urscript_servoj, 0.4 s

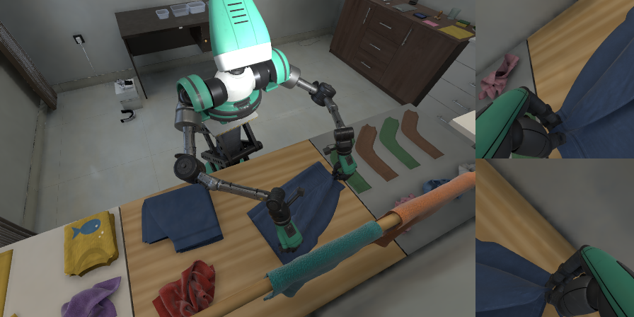R joints 75 33 -62 75 47 -71 38, 672 -173 896, -4 0 -100, 100 0 -4, 0, tips 14 38 125, 20 53 126, 4 51 125, -12 47 122, -28 49 109. L joints 60 48 -51 99 50 -79 40, 566 221 868, -16 -1 -99, -99 0 16, 1, tips 16 -37 125, 22 -54 126, 6 -53 125, -12 -47 122, -27 -49 110. Torso joints 228. Base. Camera 778 -476 1738, -50 34 -80, 55 83 1
servoj([1.3137, 0.5761, -1.0845, 1.3177, 0.8181, -1.2308, 0.6608]) # right
rq_move(255) # right
set_thumb([0.014, 0.038, 0.125]) # right
set_index([0.020, 0.053, 0.126]) # right
set_middle([0.004, 0.051, 0.125]) # right
set_ring([-0.012, 0.047, 0.122]) # right
set_little([-0.028, 0.049, 0.109]) # right
servoj([1.0414, 0.8464, -0.8945, 1.7293, 0.8648, -1.3821, 0.7006]) # left
rq_move(252) # left
set_thumb([0.016, -0.037, 0.125]) # left
set_index([0.022, -0.054, 0.126]) # left
set_middle([0.006, -0.053, 0.125]) # left
set_ring([-0.012, -0.047, 0.122]) # left
set_little([-0.027, -0.049, 0.110]) # left
set_torso([0.228])
set_base([0.000, 0.000, 0.0000])

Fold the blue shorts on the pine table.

servoj([1.3320, 0.6971, -1.0637, 1.5674, 0.8600, -1.3611, 0.7486]) # right
set_thumb([0.020, 0.074, 0.106]) # right
set_index([0.019, 0.031, 0.116]) # right
set_middle([0.005, 0.042, 0.120]) # right
set_ring([-0.012, 0.048, 0.122]) # right
set_little([-0.027, 0.049, 0.109]) # right
servoj([1.0191, 0.9255, -0.8585, 1.8750, 0.8770, -1.4103, 0.7582]) # left
rq_move(255) # left
set_thumb([0.019, -0.075, 0.106]) # left
set_index([0.019, -0.030, 0.115]) # left
set_middle([0.005, -0.042, 0.120]) # left
set_little([-0.027, -0.050, 0.110]) # left
set_base([0.000, 0.000, 0.0001])
